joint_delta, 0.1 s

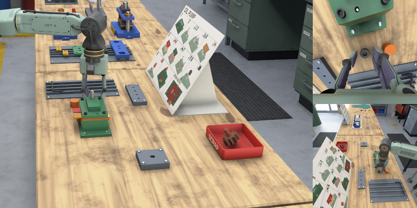R joints -73 111 84 100 -111 -92 -98, 692 168 26, 0 0 -100, -94 35 0, 42. Torso joints 560. Base. Camera 388 -1304 668, 31 86 -40, 95 -32 4

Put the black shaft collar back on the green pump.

R499494503506506505498500
